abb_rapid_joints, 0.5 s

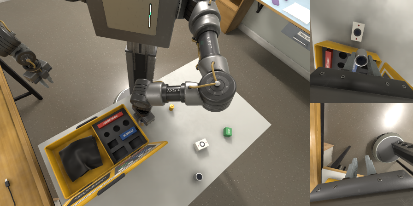R joints 95 71 -124 132 -66 -17 71, 319 -421 149, 0 0 -100, -97 25 0, 24. L joints 86 15 -110 110 -71 -11 142, 428 111 131, 0 0 -100, 67 74 0, 35. Torso joints 847. Camera 720 153 875, -48 0 -88, -15 98 9
T_ROB_R: MoveAbsJ [95.3,71.3,-123.6,131.7,-66.5,-17.3,71.0], vmax, fine, tool0;
T_ROB_R: g_MoveTo 23.7;
T_ROB_L: MoveAbsJ [86.1,15.0,-110.3,110.2,-71.2,-10.8,142.1], vmax, fine, tool0;
T_ROB_L: g_MoveTo 34.8;
Set_torso [846.5];

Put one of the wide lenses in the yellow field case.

T_ROB_R: MoveAbsJ [95.4,71.1,-123.6,131.9,-66.6,-17.3,71.4], vmax, fine, tool0;
T_ROB_L: MoveAbsJ [81.8,1.4,-111.4,97.4,-69.3,-10.7,140.9], vmax, fine, tool0;
T_ROB_L: g_MoveTo 0.0;
